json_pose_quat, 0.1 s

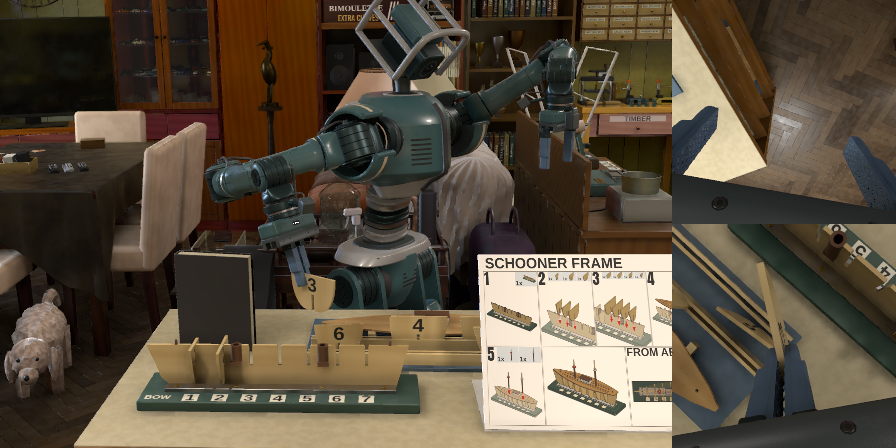R 248 -623 178, 34 2 -94, 2 -100 -1, 4. L 405 101 317, 0 0 -100, 0 100 0, 110. Base. Camera 1262 -1717 667, -63 74 -25, 76 65 -2
{"right": {"position": [0.248, -0.623, 0.178], "rotation": [0.008, -0.985, -0.010, -0.174], "gripper": 0.004}, "left": {"position": [0.405, 0.101, 0.317], "rotation": [0.000, -0.001, 1.000, 0.000], "gripper": 0.110}, "base": [0.000, 0.000, 0.000]}

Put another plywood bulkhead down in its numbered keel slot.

{"right": {"position": [0.248, -0.646, 0.180], "rotation": [-0.012, -0.982, 0.066, -0.175], "gripper": 0.000}}
